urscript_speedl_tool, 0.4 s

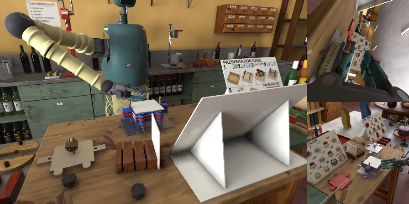R -62 285 823, 87 6 -48, 3 -100 -7, 28. Base. Camera 388, 0 36 93, 100 0 0

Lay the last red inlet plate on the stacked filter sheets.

speedl(in_tool([0.102, 0.056, 0.017, 0.29, -0.33, 0.07]), a=5)
rq_move(191)
set_base([0.000, 0.000, 0.000])
